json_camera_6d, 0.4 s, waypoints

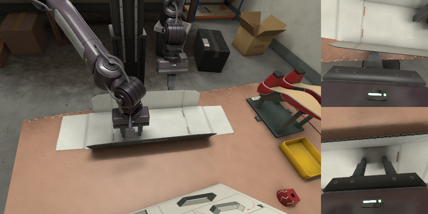R -103 92 617, -11 63 77, -98 7 -19, 45. L 41 -66 688, -2 89 46, -98 8 -20, 0. Base. Camera 559, 11 -63 -77
{"right": {"position": [-0.103, 0.092, 0.617], "rotation": [0.177, 0.773, -0.609, -0.978, 0.071, -0.194], "gripper": 0.045}, "left": {"position": [0.041, -0.066, 0.688], "rotation": [0.216, 0.454, -0.864, -0.976, 0.082, -0.201], "gripper": 0.000}, "base": [0.000, 0.000, 0.000]}

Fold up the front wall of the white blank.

{"right": {"position": [-0.105, 0.096, 0.624], "rotation": [0.185, 0.775, -0.604, -0.977, 0.077, -0.201], "gripper": 0.045}, "left": {"position": [0.051, -0.017, 0.664], "rotation": [0.217, 0.451, -0.866, -0.976, 0.083, -0.202], "gripper": 0.000}, "base": [0.000, 0.000, 0.000]}
